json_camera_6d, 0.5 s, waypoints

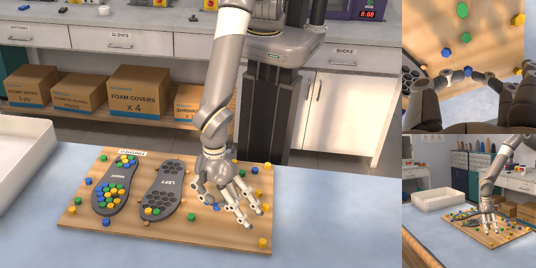R 45 199 1130, 6 85 52, 83 25 -50, 12, tips 0 -21 158, 30 115 164, 0 15 160, -30 115 165. Base. Camera 862, 1 -83 -56
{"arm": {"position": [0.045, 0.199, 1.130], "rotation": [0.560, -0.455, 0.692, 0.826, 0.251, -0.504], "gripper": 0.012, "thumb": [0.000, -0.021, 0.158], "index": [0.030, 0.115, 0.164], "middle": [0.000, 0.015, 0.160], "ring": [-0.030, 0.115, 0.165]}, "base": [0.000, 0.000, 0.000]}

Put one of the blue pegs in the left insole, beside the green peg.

{"arm": {"position": [-0.060, 0.191, 1.140], "rotation": [0.351, -0.519, 0.779, 0.935, 0.159, -0.316], "gripper": 0.000, "thumb": [0.000, -0.019, 0.157], "index": [0.030, 0.115, 0.164], "middle": [0.000, 0.012, 0.159], "ring": [-0.030, 0.120, 0.161]}, "base": [0.000, 0.000, 0.000]}
